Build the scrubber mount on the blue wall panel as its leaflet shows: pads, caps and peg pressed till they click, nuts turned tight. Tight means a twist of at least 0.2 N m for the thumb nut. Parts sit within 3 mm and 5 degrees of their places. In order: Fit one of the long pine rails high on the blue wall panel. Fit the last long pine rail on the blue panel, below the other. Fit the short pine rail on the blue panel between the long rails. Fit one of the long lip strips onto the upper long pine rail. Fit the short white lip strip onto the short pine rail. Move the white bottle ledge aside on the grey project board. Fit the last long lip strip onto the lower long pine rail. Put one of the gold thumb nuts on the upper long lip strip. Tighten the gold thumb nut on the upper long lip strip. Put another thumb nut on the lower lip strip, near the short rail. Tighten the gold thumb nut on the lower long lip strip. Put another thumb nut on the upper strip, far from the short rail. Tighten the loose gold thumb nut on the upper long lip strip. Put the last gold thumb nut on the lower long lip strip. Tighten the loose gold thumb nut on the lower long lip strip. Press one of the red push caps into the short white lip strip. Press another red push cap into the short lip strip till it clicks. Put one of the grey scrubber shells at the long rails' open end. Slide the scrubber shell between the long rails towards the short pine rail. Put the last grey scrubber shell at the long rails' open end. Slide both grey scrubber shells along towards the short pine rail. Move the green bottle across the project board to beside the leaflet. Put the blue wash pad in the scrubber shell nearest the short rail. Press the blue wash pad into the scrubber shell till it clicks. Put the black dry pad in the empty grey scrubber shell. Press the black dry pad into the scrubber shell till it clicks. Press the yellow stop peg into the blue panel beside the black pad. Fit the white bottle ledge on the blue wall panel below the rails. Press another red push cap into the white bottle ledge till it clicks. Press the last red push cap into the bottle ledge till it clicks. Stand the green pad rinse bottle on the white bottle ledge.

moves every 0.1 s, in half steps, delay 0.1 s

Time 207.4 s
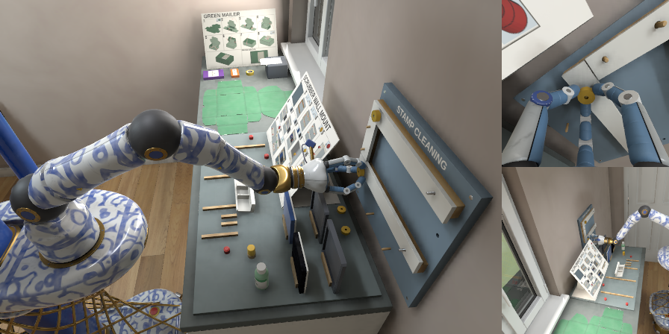C543 R561649401600501508508474404022t500482647i518510647m483510647e448590367

R502498499609500509500t500520488i471484481m526484482
R499500498609500509500t500522487i469483478m528484480
R499500498610500508500m528486481
R499500498610500508500
R499500498607498507500
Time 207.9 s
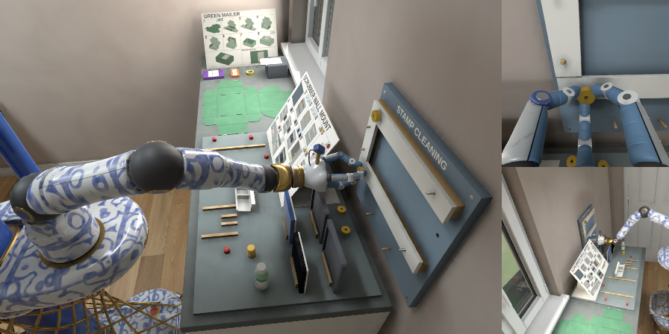C543 R561648401600501507505561421019t500483646i517509647m485507646e450596355

R499500498607498507500
R499502498610500508500
R499502498610500508500
R499502498609500509500
R499502498609498509500
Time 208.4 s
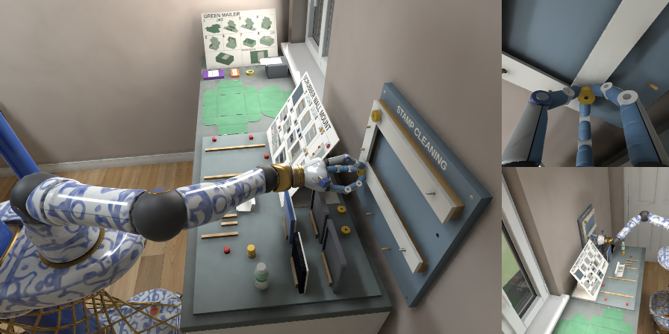C543 R561648401600501508498600508019t500483646i517508647m485507646e451612340

R499504498610498508500m527487482
R499504498602500507500
R497504500565500503500e494552487
R497504500524500501500
hold
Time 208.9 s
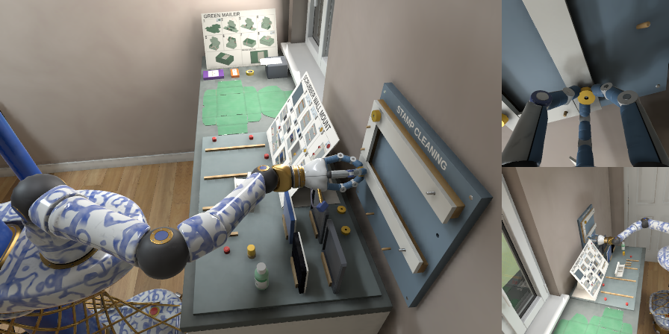C543 R561648401600501508493564577019t500483646i516509646m485507646e449631333

Rm528488482
R498508501t500516492i477486486m522491488
R498508501496500501500t500506497i492495496m508497496
R498508501487500500500t500499500i501500500m499500500
R498508501452500495500t500499500i501501500
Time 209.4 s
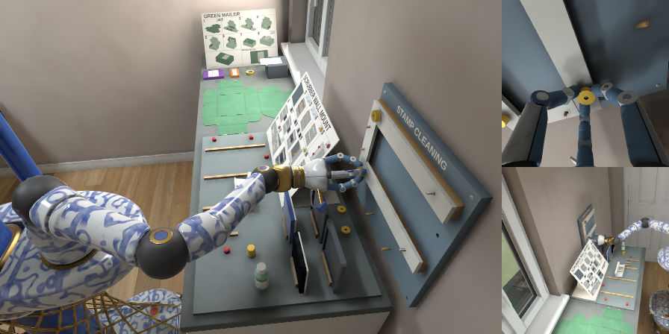C543 R561648401600501508493565576020t500483646i517509647m484508646e450631333

R498506501417500493500t500499500i502501500m500501500
R500504503396500493500t500499499i503501500m501502499
R500502503390500492500t500496499i505502500m498504499
R498500501390500492500t500496499i504502500m497504499
R498500501391500494500t500496500i502502500
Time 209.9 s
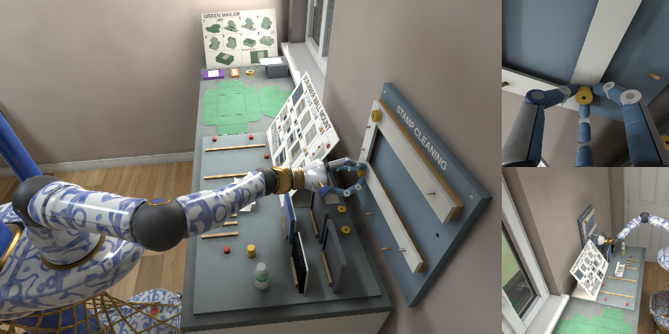C543 R561649401600500509500600495031t500476646i521511647m480510646e450612340

R500500500391502494500m498502501
R501500502391502491500t500499501
R501498502391500491500
R500498500393500493500t500501500
R499498498390502492500
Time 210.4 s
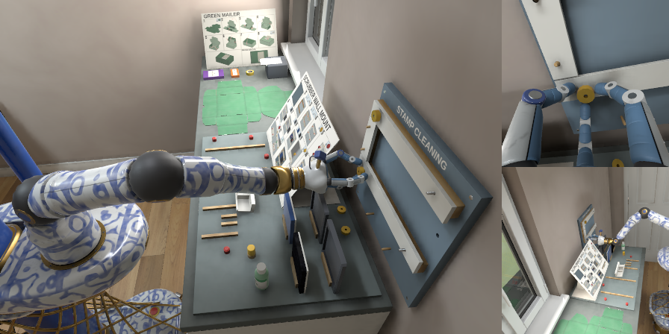C543 R561649401600500509507558419035t500474647i521512647m478512647e450600352

R498500501391502491500
R500500500391502491500
R500500500391502491500
R500498500391502491500
R498500501398502493500
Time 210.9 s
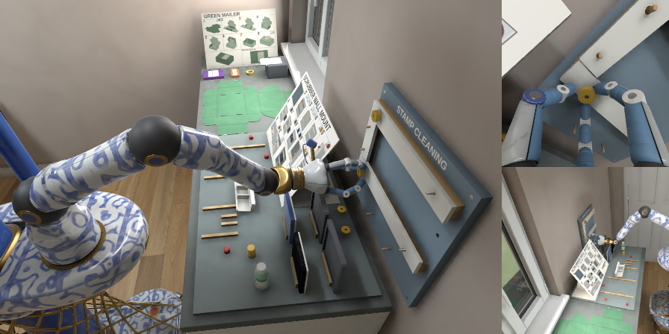C543 R561649401600500508507452412034t500475646i521512647m478512647e447590371

R500498500437502495500
R500500500476500499500
hold
hold
hold
hold
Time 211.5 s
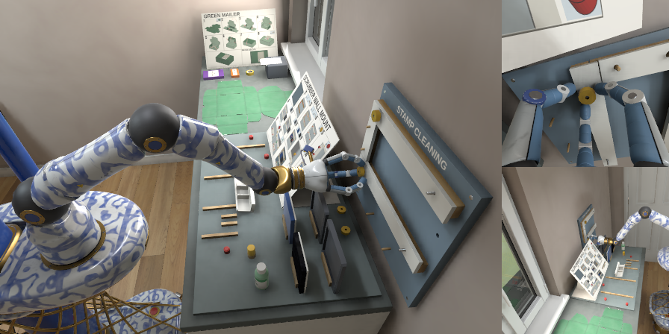C543 R561649401600501508506429430034t500475646i521512647m478512647e446589375

R500498500
R500496500
hold
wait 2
R497498500503500500500t500505500i495497500m505498500
R497498500506500501500
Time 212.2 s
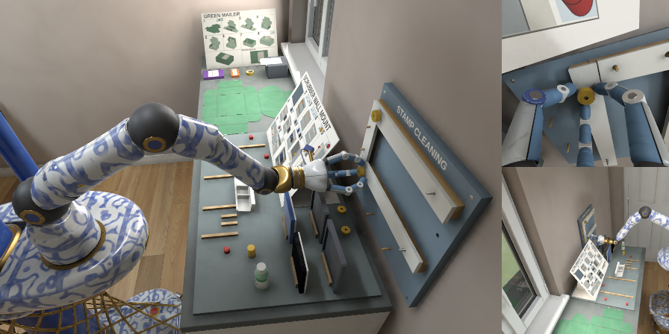C543 R561649401600501508506430429033t500476646i521512647m479512647e446588375

R500498500508500501500t500505500m505497500
R500500500514500501500t500505500i495497500m505497500
R500500500544500503500t500505500i495497500m505497500
R500500500576500507500t500504498i494496497m506496497
R500500500597500508500t500512493i482491489m517490489
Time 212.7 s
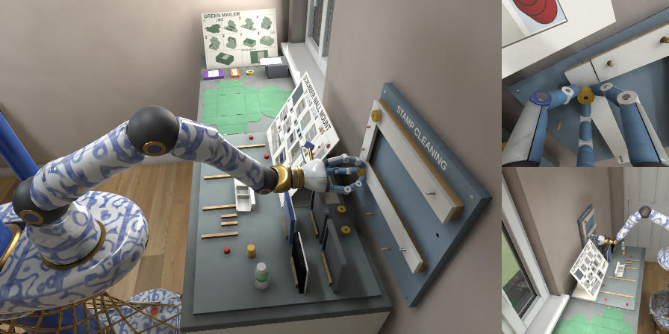C543 R561648401600501508507456410022t500481647i517508648m484510648e447589370

R500500500606500509500t500520488i473487481m526484481
R500500500609500509500t500522487i470487479m527482479
R497502500609498509500t500520489i471488480m526482480
R497502500610498508500i470489481
R497502500610500508500i470490481
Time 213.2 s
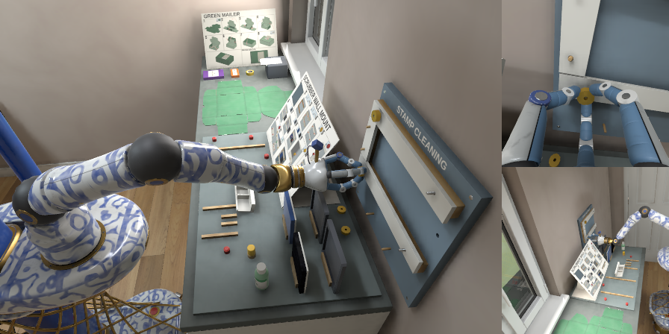C543 R561648401600501508507543410019t500483645i516506646m486510646e449594358

R497502500609500509500m525481481
R497502500609498509500
R498502501610498508500
R498502501611498509500
R497502503610498508500i470491480
